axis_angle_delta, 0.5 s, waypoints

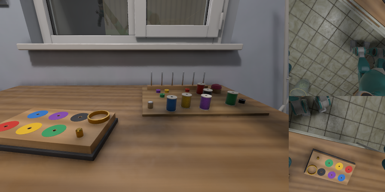R 329 5 357, -8 22 -97, 26 95 19, 126, tips 0 -75 146, 12 74 147, -12 74 147. L 369 380 480, 0 0 -100, 0 -100 0, 126, tips 0 75 145, 12 -74 147, -12 -74 147. Base. Head -34 20. Camera 173 -52 191, 78 -53 -34, -56 -83 0

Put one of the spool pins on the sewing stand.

right position: 6.2 2.6 -3.8; rotation: 0.59 0.30 -0.75 30.8; thumb: 0.0 0.0 0.0; index: 0.0 0.0 0.0; middle: 0.0 0.0 0.0
left position: 0.0 0.0 0.0
base: 0.0 0.0 0.0
head: 0.1 0.0
